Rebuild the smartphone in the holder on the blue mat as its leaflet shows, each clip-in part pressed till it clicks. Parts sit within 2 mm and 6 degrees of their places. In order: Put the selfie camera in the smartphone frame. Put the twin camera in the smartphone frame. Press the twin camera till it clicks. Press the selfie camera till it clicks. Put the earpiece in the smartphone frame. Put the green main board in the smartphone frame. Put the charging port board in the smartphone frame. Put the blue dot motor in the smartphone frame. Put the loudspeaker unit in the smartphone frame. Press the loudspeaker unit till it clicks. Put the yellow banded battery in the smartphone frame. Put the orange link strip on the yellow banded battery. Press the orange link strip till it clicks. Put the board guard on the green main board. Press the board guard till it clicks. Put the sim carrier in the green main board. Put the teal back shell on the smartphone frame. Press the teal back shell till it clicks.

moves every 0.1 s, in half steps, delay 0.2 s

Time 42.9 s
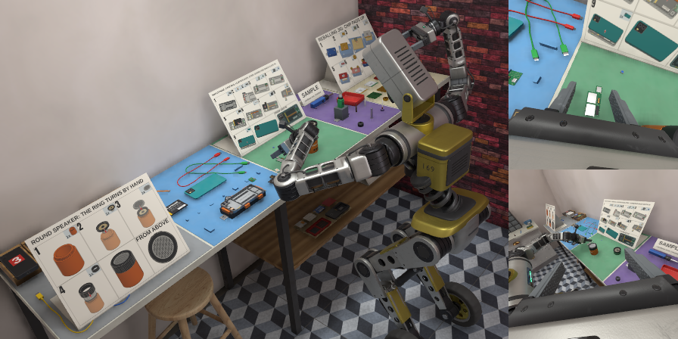C532 R615691751407534484483500599110e680743755 L483772711441564549564500577062e491750618

hold
hold
L495516509498500499465
L491532515
L493534512
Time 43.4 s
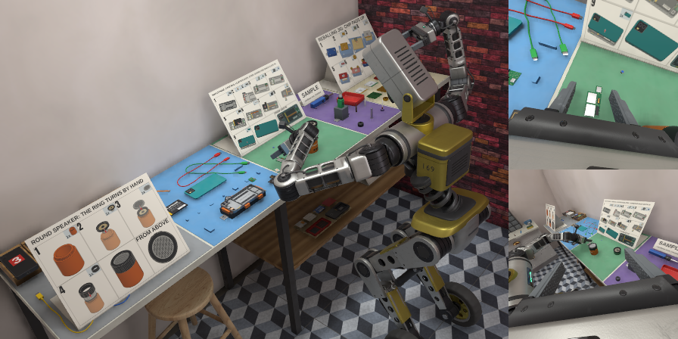C532 R615691751407534484483500599110e680743755 L483773712441564549564500577061e491751618

L497524505
L499514502
L500506500
hold
